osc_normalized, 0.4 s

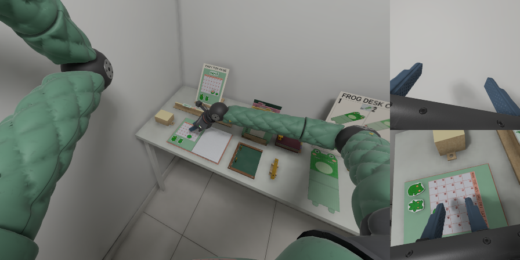R 788 -149 54, 40 50 -77, 78 -63 -1, 36. L 472 376 999, 58 74 32, 73 -30 -62, 110. Base. Head -12 47. Camera 142 -20 748, 66 -14 -74, -21 -98 0

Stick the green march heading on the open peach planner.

[0.340, -0.404, 0.127, -0.019, 0.006, -0.010, 0.35, 0.001, -0.002, 0.000, 0.000, 0.000, 0.000, -1.00, 0.000, 0.000, 0.000, 0.000, 0.000]
